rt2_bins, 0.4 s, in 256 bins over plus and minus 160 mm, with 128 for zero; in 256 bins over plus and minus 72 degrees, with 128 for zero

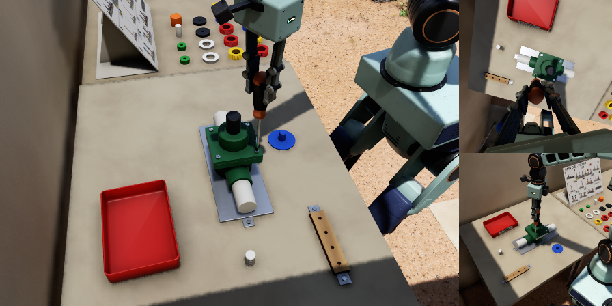R 440 14 270, 0 0 -100, 35 -94 0, 32. Base. Camera 726 516 717, -27 -62 -74, -92 40 1

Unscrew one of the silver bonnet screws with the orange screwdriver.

0 127 129 129 128 128 213 210 128 128 128
